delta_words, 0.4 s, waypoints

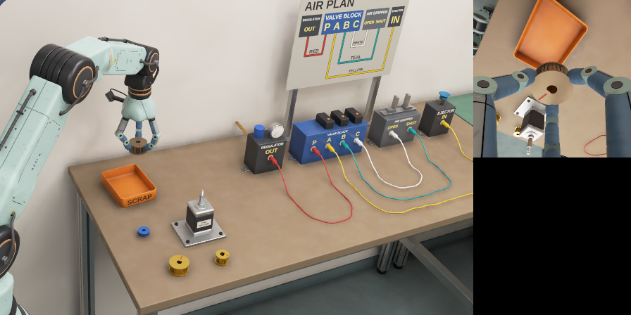R -158 993 1517, 0 100 1, 81 -1 58, 41, tips 0 -29 145, 25 14 145, -25 14 145. Base. Camera 2031, 6 55 83, 99 -11 0

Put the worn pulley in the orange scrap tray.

R left 12 down 87 away 11 cw 3 close 15t500526488i468482481m532482481
